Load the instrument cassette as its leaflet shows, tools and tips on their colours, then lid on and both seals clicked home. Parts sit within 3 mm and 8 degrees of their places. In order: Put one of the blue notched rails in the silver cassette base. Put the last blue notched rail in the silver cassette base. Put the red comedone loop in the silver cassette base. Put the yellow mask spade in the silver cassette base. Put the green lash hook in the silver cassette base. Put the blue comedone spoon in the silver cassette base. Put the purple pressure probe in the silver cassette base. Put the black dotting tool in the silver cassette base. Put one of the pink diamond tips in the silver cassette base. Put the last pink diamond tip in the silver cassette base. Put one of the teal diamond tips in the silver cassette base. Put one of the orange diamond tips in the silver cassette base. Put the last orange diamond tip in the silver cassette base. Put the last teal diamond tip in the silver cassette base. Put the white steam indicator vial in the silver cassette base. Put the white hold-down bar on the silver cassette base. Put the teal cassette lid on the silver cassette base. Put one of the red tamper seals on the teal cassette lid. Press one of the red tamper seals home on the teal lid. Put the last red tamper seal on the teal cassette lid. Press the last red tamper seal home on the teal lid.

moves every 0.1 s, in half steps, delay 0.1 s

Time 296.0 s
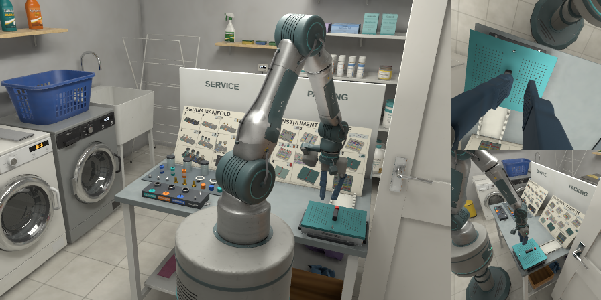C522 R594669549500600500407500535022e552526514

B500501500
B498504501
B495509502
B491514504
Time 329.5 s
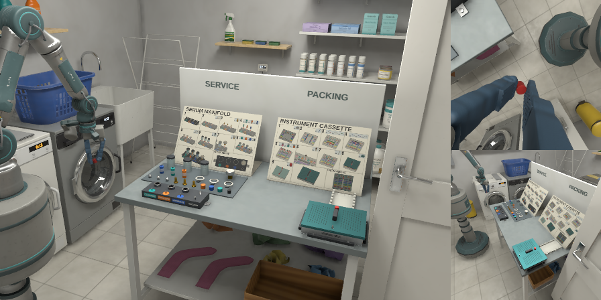C522 R364669622500600500408500461015e335525578

hold
hold
B501498499
B504494497
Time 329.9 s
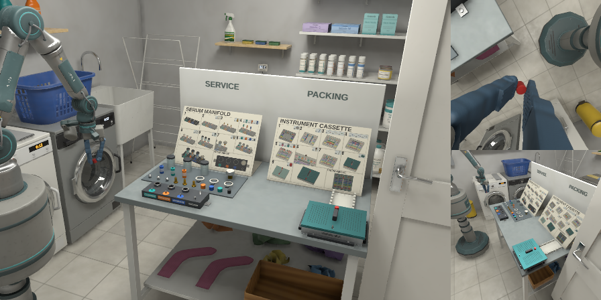C522 R364669622500600500408500461015e335525578

B509489494
B514483492
B518476489
B521470486
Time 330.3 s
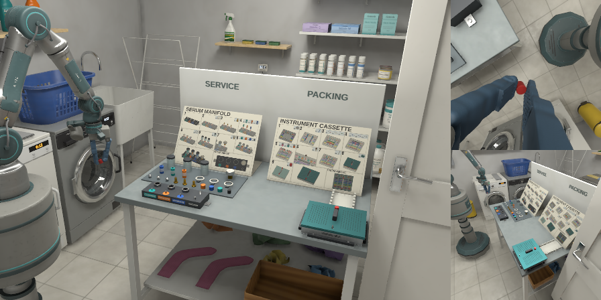C522 R373669621500600500407500463015e342525578

B525465483
B529461481
B532457479
B535452477
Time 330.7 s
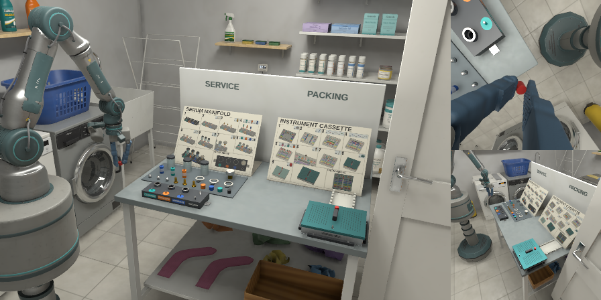C522 R396669616500600500405500468015e361525575

B537449475
B539446474
B541444473
B542442472
